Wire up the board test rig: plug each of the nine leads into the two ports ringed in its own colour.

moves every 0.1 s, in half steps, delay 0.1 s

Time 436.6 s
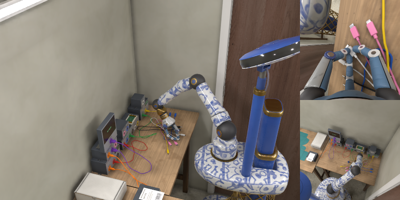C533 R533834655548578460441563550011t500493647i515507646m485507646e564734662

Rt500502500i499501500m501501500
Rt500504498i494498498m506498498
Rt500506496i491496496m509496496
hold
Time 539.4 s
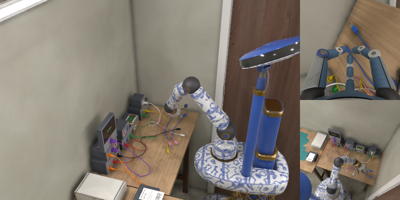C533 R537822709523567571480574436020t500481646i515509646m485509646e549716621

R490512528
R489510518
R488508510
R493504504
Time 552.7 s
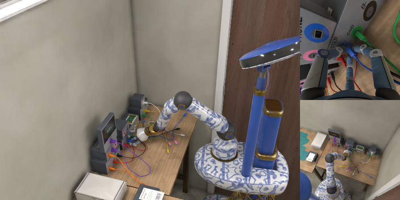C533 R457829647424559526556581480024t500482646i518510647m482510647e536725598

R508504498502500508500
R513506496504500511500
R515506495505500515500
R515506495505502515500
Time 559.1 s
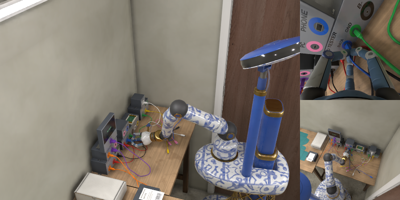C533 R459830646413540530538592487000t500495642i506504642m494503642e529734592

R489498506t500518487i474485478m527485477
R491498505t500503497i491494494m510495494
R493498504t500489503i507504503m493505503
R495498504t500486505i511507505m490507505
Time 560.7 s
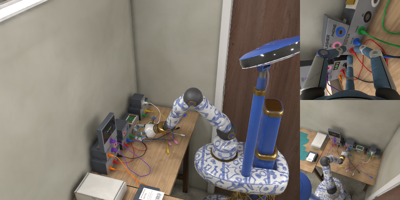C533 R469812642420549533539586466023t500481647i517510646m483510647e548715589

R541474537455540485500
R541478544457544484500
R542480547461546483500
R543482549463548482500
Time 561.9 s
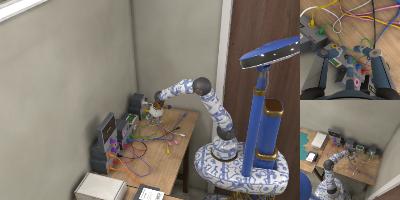C533 R497805668485592535475531408023t500481647i517510646m483510647e561706599

R536504533491558480500e439540494
R535504531493560479500
R532506530495560478500
R534508529499558477500
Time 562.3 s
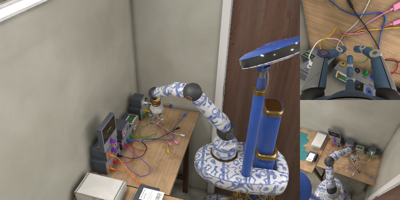C533 R505805674512595529443531424023t500481647i517510646m483510647e549713599

R533510525501558477500
R532512521503558478500
R532516521507558477500e442566523
R531518519509556474500e443572526
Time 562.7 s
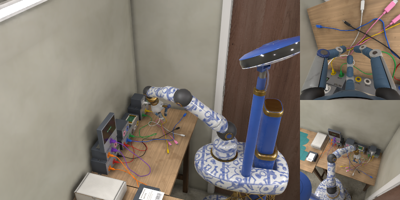C533 R513807679537591520422542453023t500481647i517510646m483510647e537724603

R530520516508554472500
R531524513510554472500
R533528512512552471500
R530530509510546472500
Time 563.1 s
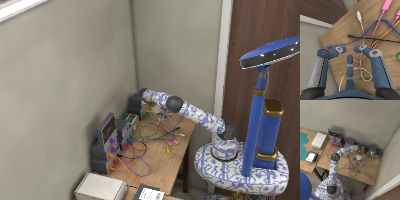C533 R520811681560580506421560489023t500481647i517510646m483510647e526739610

R528534508506538473500
R525538507502522480500
R524542503498510486500
R517534501496502493500
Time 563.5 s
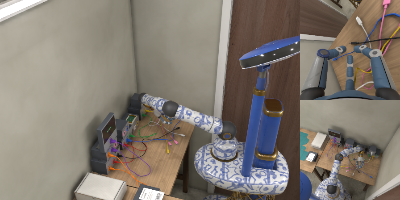C533 R526819683573568494432573508023t500481647i517510646m483510647e522753619

R511522501
R504512501
R502504499500500500500e497508497
R500502500
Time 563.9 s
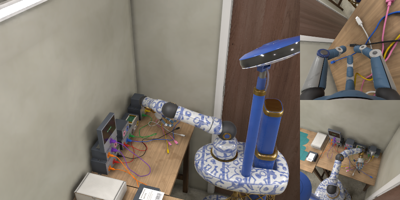C533 R528823683574567493434575507023t500481647i517510646m483510647e521756620

hold
hold
R499498498500488500500
R499498496500476500500
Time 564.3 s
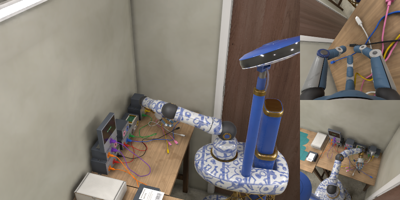C533 R528823683574567493434575507023t500481647i517510646m483510647e520757620

R499498492500470500500
R500498494500470500500
R498500494500470500500
R498500494500470500500
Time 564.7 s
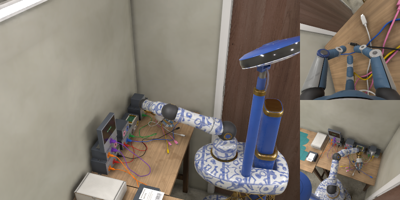C533 R528823682574567508434575493023t500481647i517510646m483510647e520753612

R498498492500470500500
R499498492500470500500e505482450
R500498494500470500500
R498500494500468500500
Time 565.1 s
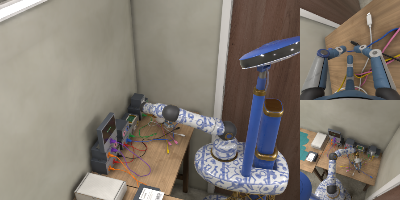C533 R527823681571567524437574478023t500481647i517510646m483510647e521749603

R498500494500470500500
R500498494500470500500
R501498496500478500500
R499498498501484502500
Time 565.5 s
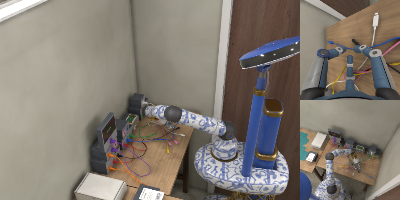C533 R527823680564567538443574465023t500481647i517510646m483510647e523744594

hold
hold
hold
R506506498492500509500t500503500i498499500m503498500
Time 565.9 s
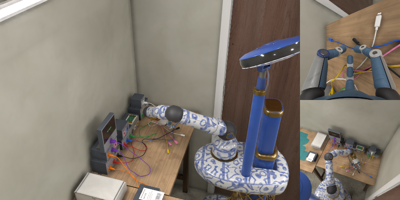C533 R527823680562567541444574463023t500481647i517510646m483510647e525743592

R512510498485498519500t500505500i496498500m505497500
R516512499483498526500
R516512499483500526500t500505500i496498500m505497500
R516514499481500527500t500505500i496498500m504497500
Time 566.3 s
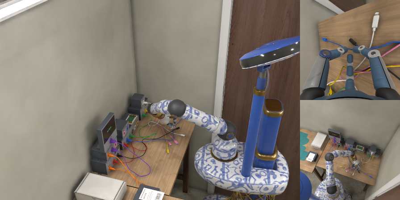C533 R529825680551578535435562456014t500485647i514508646m488507647e528736595

R515514501481498525500i496497500
R515514500481498525500t500503498i496497498m505497497
R514514498483498524500t500512494i485491491m516491490
R510514499488498516500t500502499i497499498m504498498e520480523
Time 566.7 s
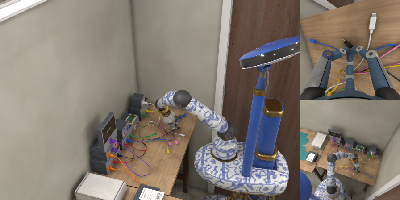C533 R532829679535590524426543448003t500490646i509505646m492504646e536725603

R504516501t500508496i490494494m511494493e501500510
R498514501t500502499i497498499m504498498
R500510500t500501500i499500500m502499499
hold
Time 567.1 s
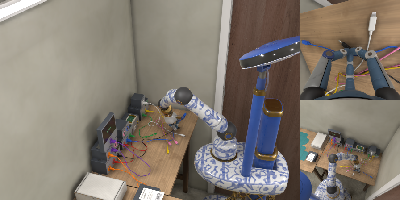C533 R532832679531593521425537446000t500492645i507504645m494503645e538724606

Rt500501500
Rt500499501i501501501m498501501
hold
Ri501501501m498501501
R502500499500502500500
R506500500500504500500
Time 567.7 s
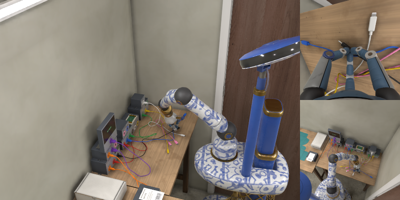C533 R533832679531593521425537446003t500490646i509505646m492505646e537724606

R509500501500504500500t500499500
R511500501500506500500
R515500500500506500500
R517500501500508500500
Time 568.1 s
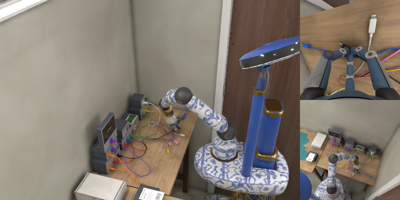C533 R534832679531593520423537449004t500490646i509505646m492505646e537724607

R519498500500508500500
R519498500500508500500
R519500500500508500500
R518500503500510500500
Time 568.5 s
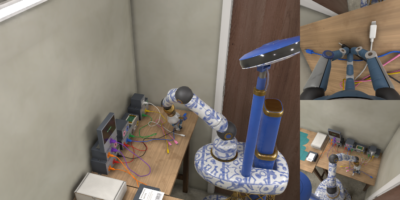C533 R538832679532593518420537453004t500490646i509505646m492505646e538723607

R518500503500510500500
R517498501500508500500
R511496501
R504492499
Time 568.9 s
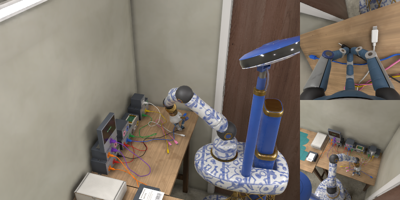C533 R542832679533593516417537459004t500490647i509505646m492505646e539722608

R500486500
R500480500501500497500t500497500i503502500m497502500
R494480500505500488500t500491500i508504500m492505500
R485484500510500480500i508504500m492505500
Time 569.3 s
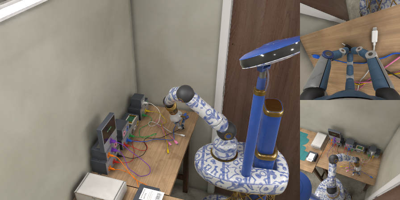C533 R542829679534592517417538459007t500488646i510506646m491505646e540721607

R482486502513500475500
R484488501514500472500
R486488502514500472500e457554465
R484490503514500472500e461556468
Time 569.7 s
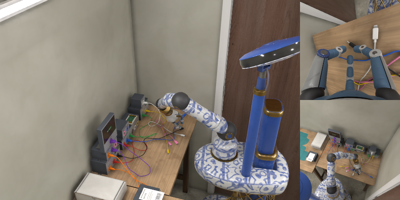C533 R539826680551583525426556463022t500481647i517509646m484510646e533728601

R484490503515500474500e464556474
R486490502513500475500
R490492501509500482500
R494496502505500490500
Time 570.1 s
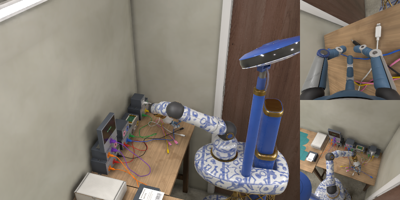C533 R536823680565569532438572469023t500481647i517509646m483510646e526739595

R498498501503500495500
hold
hold
hold
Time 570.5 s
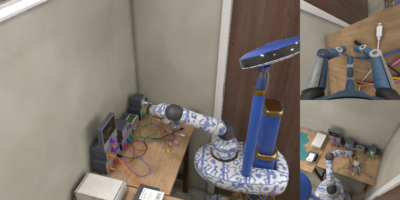C533 R536823681567567533440575471023t500481647i517509646m483510646e524742595

R511512496500494500500
R523526495500490500500
R529532493500488500500
R529532493500488500500
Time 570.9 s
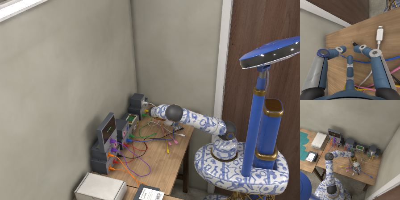C533 R539826680565567536442575468023t500481647i517509646m483510646e525742593

R520528496
R510522499
R505518503
R503512501
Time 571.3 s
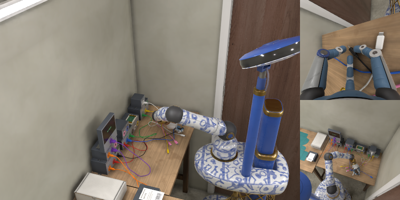C533 R542832679564567539443575465023t500481647i517509646m483510646e524743591

R500506500
hold
R500502500i500501501m500501501
hold
Rt500503500i498501501m501501501
R500506500498498501500t500505500i496499500m504499500
R500508500i495499500m505499500
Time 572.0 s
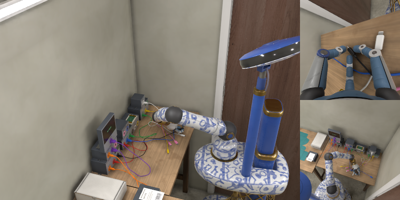C533 R542833679564567539443574465021t500481647i517508646m484508646e524744592

R501508502t500505500i495499500m505500500
R501508502t500505500i496500501m504500501
Rt500505500i500503501m502502501
R502508499t500505500m499504501
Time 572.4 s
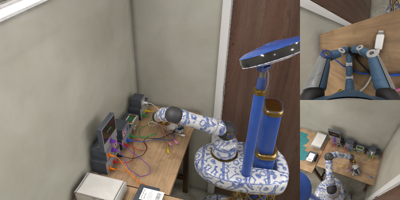C533 R542834679563567539443574464010t500487647i513503646m488504646e524744592

Rt500501500i498503500m501503500
R503508501500500500500t500505497i490499497m509499497
Rt500511493i483495492m517495492
Rt500516490i478493487m521493487
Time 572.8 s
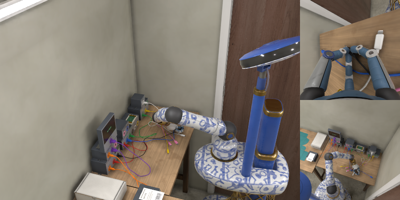C533 R542834679563567539443574464007t500490647i512502646m488502645e523744592

Rt500515491i479494488m520494488
R502504499
R502498499t500514492
R502490499
R499482498
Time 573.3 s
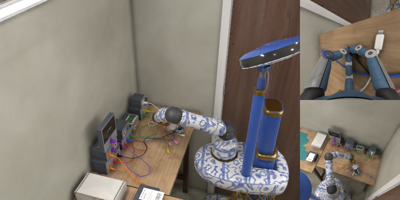C533 R542834679563567539443574464003t500493645i511502645m490502645e524744592

R495474497t500508495i478492486m521492487e508488491
R492470496e507488489
R492470496
R495476497
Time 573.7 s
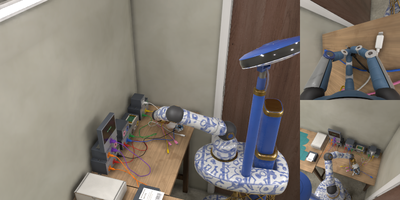C533 R541829679563567539443574464002t500495643i511503646m490503646e525742590

R497482499t500507497m522492486
R497490499
R500494500
R500498500i477493485m522493486
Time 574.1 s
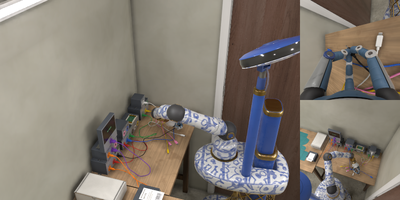C533 R541825678563567539443574464002t500495644i511503646m490503646e526740590

hold
hold
R497484497500492500500
R492464494500484500500
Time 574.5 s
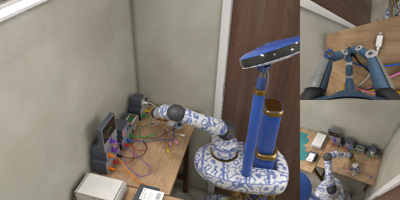C533 R540825678563567539443574464002t500496644i511503646m490503646e526739590

R486446490501470497500t500505497i477493486
R481438485501458497500
R472430477501446497500e569442434
R466426473502440499500i476494485m523494485e583438436
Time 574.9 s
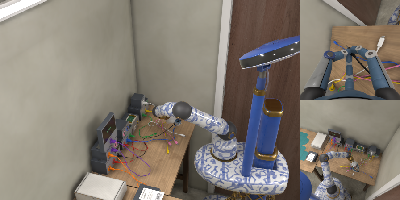C533 R537813676552567553454574452002t500495644i511503646m490503646e534731582

R456432468498438501500e593434449
R448438462495438504500
R441446458493438504500
R436454457490438503500m523494486
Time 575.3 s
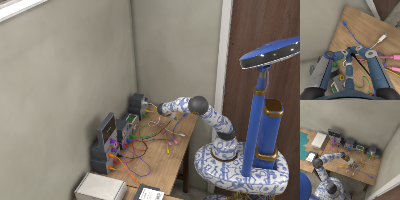C533 R526800670523569569479572434002t500495644i511503646m490503646e553717572

R432458457486438502500t500504498i476494485m523495486
R430464457486438502500
R429472462487440500500
R428482466491438499500i476495485e545472557
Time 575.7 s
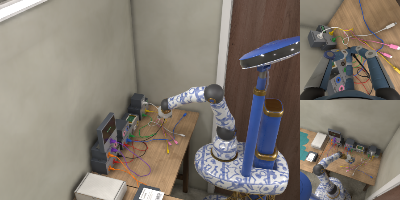C533 R511792661491575565510566425002t500495644i511503646m490503646e572704578

R429494476493438498500m524495485e525482553
R430508484497436499500
R432522496503436501500t500503498
R435536508508438504500
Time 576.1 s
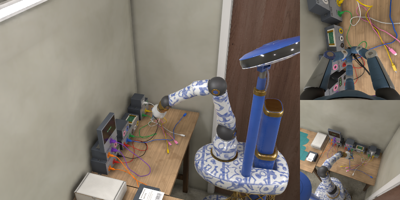C533 R495792656466578552543563435002t500495644i511503646m490503646e578700589

R442550516511440507500t500503499i475495484
R447560523511446509500
R451578530511448513500t500503499
R456602533509452516500e393550553
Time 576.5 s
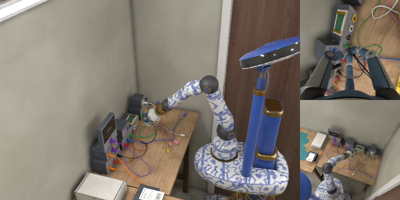C533 R482802659444572540562569463002t500495644i511503646m490503646e569702597

R470610531504464518500t500502499e382566538
R483602526499480515500e391574528
R487582525498492513500e413568523
R484562522499496509500m525495484
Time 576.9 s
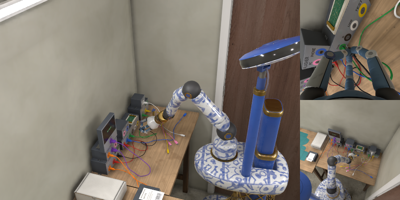C533 R475822664429564528561576479002t500495644i511503646m490503646e548714606

R482540516
R485522511499500503500
R490508507i474495483
R495504504
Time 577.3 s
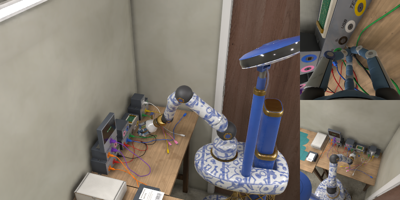C533 R472829667426562526559578479002t500495644i511503646m490504646e539723609

hold
hold
R495500504504500505500
R489502506505498509500
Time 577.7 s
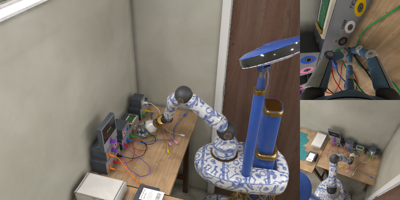C533 R471829667426562526558579479002t500495644i511503646m490503646e538723609

R485502507503498510500
R488502508502500508500
R493502504502500506500
R496502501
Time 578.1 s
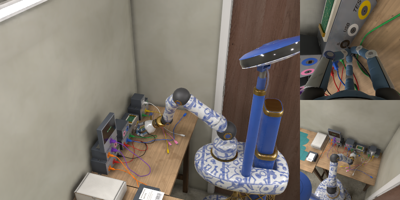C533 R468830669422557527554582482002t500495644i511503646m490503646e535727609

hold
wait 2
R498498501
R494498502
R490498501499500498500
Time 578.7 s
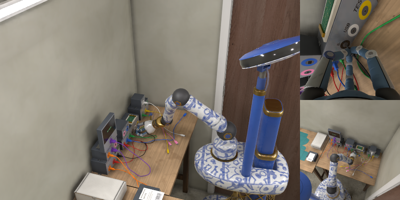C533 R468830669422556527553583482002t500495644i511503646m490503646e534727609

R490498501
R490496503
R490498503
R490500503
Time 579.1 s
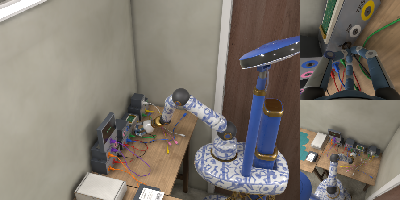C533 R466829669422557527554582482002t500495644i511504646m490504646e535727610

R492500502
R492500502
hold
R494500502
